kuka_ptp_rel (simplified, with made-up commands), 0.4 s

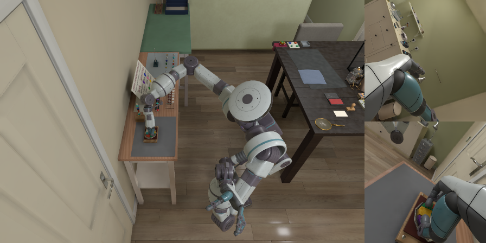R joints -32 117 63 101 130 -55 -56, 715 -280 38, 1 3 -100, 21 98 3, 13, tips 24 34 133, 26 80 135, 9 54 84. L joints 77 24 9 142 -53 -99 103, 523 553 419, 77 62 17, 61 -79 11, 119, tips 21 13 152, 30 -130 154, 6 -130 154. Torso joints 289. Base. Camera 768 845 1434, -16 -63 -76, -97 25 -1

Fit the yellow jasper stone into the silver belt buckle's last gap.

R: PTP_REL {A1 1.91, A2 -0.16, A3 0.40, A4 -0.01, A5 0.50, A6 -1.81, A7 1.01}
R: GRIP(12.0)
R: SET_middle({middle_x 0.0, middle_y 0.1, middle_z 4.2})
